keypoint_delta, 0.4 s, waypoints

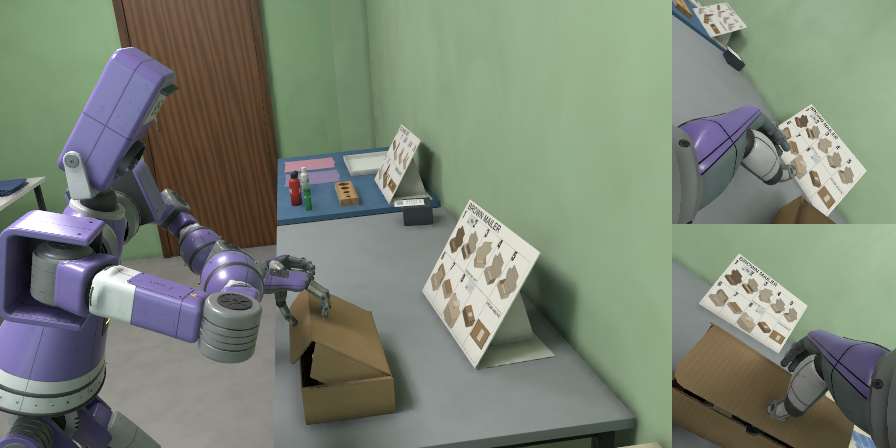R -117 607 1178, 31 95 3, 95 -31 8, 57, tips 15 11 124, 21 83 125, 4 83 126, -13 82 122. L -133 614 1427, 87 9 -49, -49 0 -87, 22, tips 15 -28 125, 21 -65 125, 4 -65 125, -12 -66 121. Base. Camera 779, -3 33 95, 100 9 0

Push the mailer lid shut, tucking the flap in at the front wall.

R494506500533493501496498498t500508500i500496500m500498500r500495500 L500499499499502498502502506t500500500i501500500m500501500r500500500 B500500500
